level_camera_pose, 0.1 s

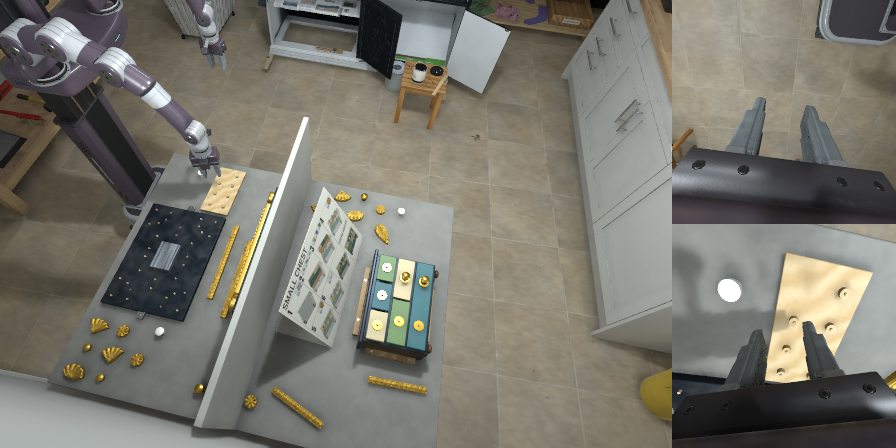R -444 1178 879, 1 100 0, 99 -1 15, 42. L -480 1102 1401, 0 100 0, -96 0 28, 41. Base. Camera 1255, 2 87 49, 100 -3 0
R389795470501600500599499515042 L380776600500600500404500528041 B500500500

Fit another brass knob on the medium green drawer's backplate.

R389795469 B469459499
